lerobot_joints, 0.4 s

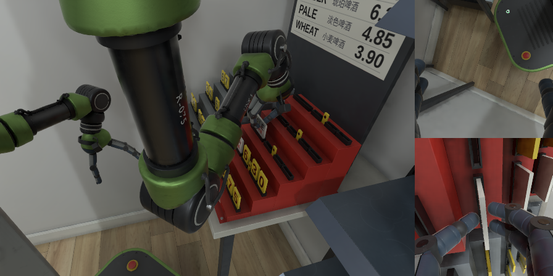R joints -3 0 121 -16 -88 -136, 498 -203 154, 6 21 -98, -76 65 9, 10, tips 0 -14 145, 12 13 146, -12 13 146. L joints 3 -29 114 2 -110 -40, 241 164 -28, 14 -44 -89, -83 43 -35, 126, tips 0 75 145, 12 -74 147, -12 -74 147. Torso joints 669. Base. Camera -69 -391 549, 65 43 -62, 55 -83 1
{"right_j1.pos": -2.7, "right_j2.pos": 0.0, "right_j3.pos": 120.9, "right_j4.pos": -16.3, "right_j5.pos": -88.2, "right_j6.pos": -136.3, "right_grip.pos": 8, "right_thumb_x.pos": 0.0, "right_thumb_y.pos": -14.0, "right_thumb_z.pos": 145.0, "right_index_x.pos": 11.5, "right_index_y.pos": 13.1, "right_index_z.pos": 146.3, "right_middle_x.pos": -11.5, "right_middle_y.pos": 12.9, "right_middle_z.pos": 146.2, "left_j1.pos": 3.4, "left_j2.pos": -29.1, "left_j3.pos": 113.7, "left_j4.pos": 2.1, "left_j5.pos": -110.1, "left_j6.pos": -40.2, "left_grip.pos": 100, "left_thumb_x.pos": 0.0, "left_thumb_y.pos": 75.2, "left_thumb_z.pos": 145.4, "left_index_x.pos": 11.5, "left_index_y.pos": -74.1, "left_index_z.pos": 146.5, "left_middle_x.pos": -11.5, "left_middle_y.pos": -74.1, "left_middle_z.pos": 146.5, "t1.pos": 669.0, "forward.pos": 0.0, "left.pos": 0.0, "turn_left.pos": 0.0}

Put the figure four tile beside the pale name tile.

{"right_j1.pos": -8.6, "right_j2.pos": 7.1, "right_j3.pos": 120.8, "right_j4.pos": -20.6, "right_j5.pos": -97.1, "right_j6.pos": -134.9, "right_grip.pos": 12, "right_thumb_x.pos": 0.0, "right_thumb_y.pos": -17.0, "right_thumb_z.pos": 145.0, "right_index_x.pos": 11.5, "right_index_y.pos": 15.6, "right_index_z.pos": 146.9, "right_middle_x.pos": -11.5, "right_middle_y.pos": 15.6, "right_middle_z.pos": 146.5, "left_j1.pos": 3.4, "left_j2.pos": -29.1, "left_j3.pos": 113.7, "left_j4.pos": 2.0, "left_j5.pos": -110.2, "left_j6.pos": -40.2, "left_grip.pos": 100, "left_thumb_x.pos": 0.0, "left_thumb_y.pos": 75.2, "left_thumb_z.pos": 145.4, "left_index_x.pos": 11.5, "left_index_y.pos": -74.1, "left_index_z.pos": 146.5, "left_middle_x.pos": -11.5, "left_middle_y.pos": -74.1, "left_middle_z.pos": 146.5, "t1.pos": 669.0, "forward.pos": 0.1, "left.pos": 0.0, "turn_left.pos": 0.0}
